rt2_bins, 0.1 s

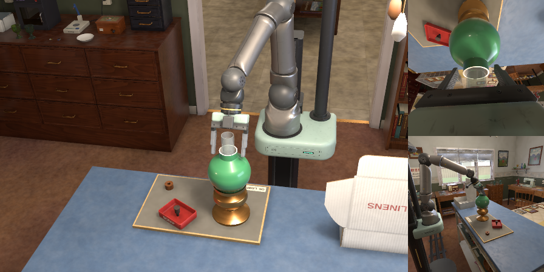R 530 -127 279, 50 -1 -87, 1 100 0, 84. Camera 1695 131 1184, -79 -22 -58, -23 97 -7

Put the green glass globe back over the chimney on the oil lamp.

0 122 128 133 128 128 128 59
